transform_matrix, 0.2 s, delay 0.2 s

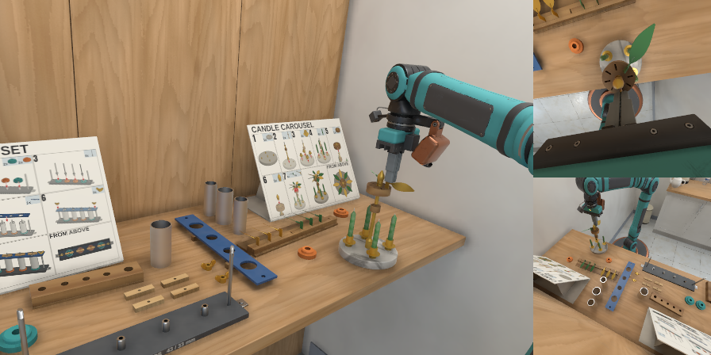R 408 -233 226, 0 1 -100, -12 -99 -1, 1. Camera 56 700 517, 59 -74 -32, -77 -64 8
matrix: 0.992 -0.124 0.001 0.408 -0.124 -0.992 0.005 -0.233 0.000 -0.005 -1.000 0.226; gripper: 0.001

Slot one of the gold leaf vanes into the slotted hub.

matrix: 0.992 -0.124 0.001 0.408 -0.124 -0.992 0.005 -0.232 0.000 -0.005 -1.000 0.225; gripper: 0.007
